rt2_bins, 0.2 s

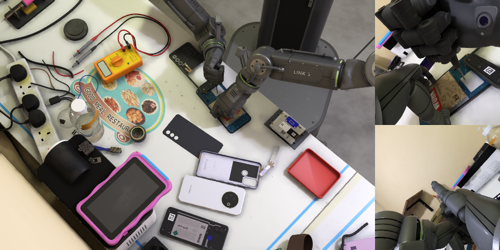R 401 -86 132, 40 88 24, 88 -45 17, 0, tips 59 78 67, 20 36 49, 5 35 43, -10 34 39, -24 31 41. L 434 -83 8, 0 0 -100, -83 56 0, 36, tips 12 -5 95, 13 -71 96, 5 -37 59, -8 -34 53, -18 -34 48. Base. Camera 1045 67 1380, -36 -16 -92, -34 94 -3

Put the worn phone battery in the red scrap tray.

0 128 128 127 128 128 128 255 128 128 128 128 128 128 128 128 128 128 128 128 128 128 128 128 128 130 128 128 128 189 128 126 127 129 130 127 128 128 128 128 128 128 128 128 128 128 128 128
